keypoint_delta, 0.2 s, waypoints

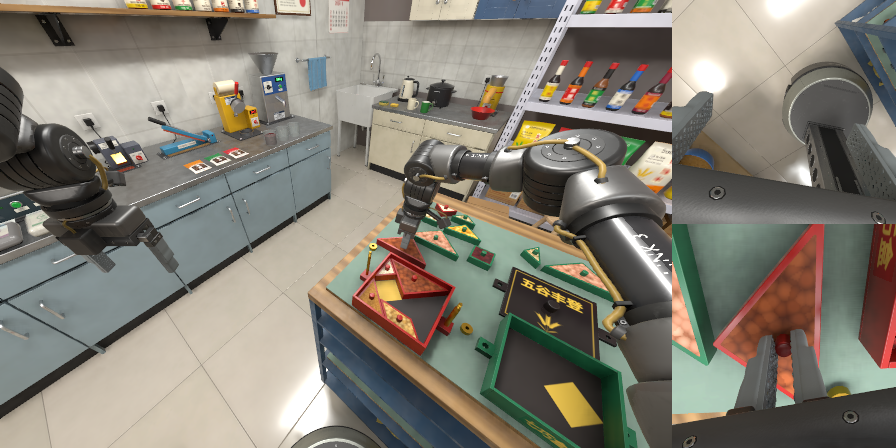R 221 516 497, 0 100 0, -49 0 -87, 13. L -364 328 260, 0 100 0, 100 0 0, 110. Base. Camera 572, 0 66 75, 100 0 0

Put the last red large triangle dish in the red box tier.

R500497500494499489506499511 L500500500 B500500500
